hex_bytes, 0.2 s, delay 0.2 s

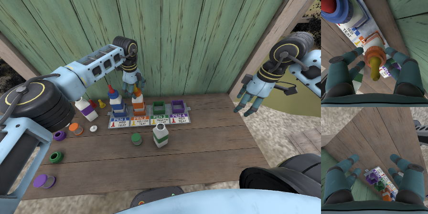R 328 374 304, -1 100 0, -49 0 -87, 67, tips 19 -42 131, 19 42 131, -19 42 131, -19 -42 131. L -126 435 437, 0 100 0, 50 0 87, 47, tips 19 31 131, 19 -32 131, -19 -31 131, -19 32 131. Base. Camera 614, 0 79 61, 100 0 0

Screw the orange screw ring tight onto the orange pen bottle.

80080080080080080063D80080080080080080080080080080080080080A80080A80280D2B194C800800800800800800800800800800800800800800800
